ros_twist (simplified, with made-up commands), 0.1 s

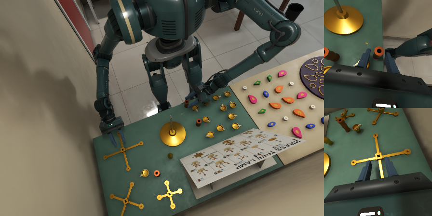R 352 -456 51, 73 0 -68, 0 -100 1, 38. L 283 -30 47, -11 -73 -68, -99 16 -1, 42. Base. Camera 691 -263 913, -45 8 -89, 36 93 -9

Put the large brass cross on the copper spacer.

right_twist: {linear: {x: 0.000, y: 0.000, z: 0.000}, angular: {x: 0.00, y: 0.00, z: 0.00}}
right_gripper: {position: 0.038}
left_twist: {linear: {x: -0.002, y: -0.027, z: -0.032}, angular: {x: 0.00, y: 0.00, z: 0.00}}
left_gripper: {position: 0.042}
cmd_vel: {linear: {x: 0.000, y: 0.000}, angular: {z: 0.00}}
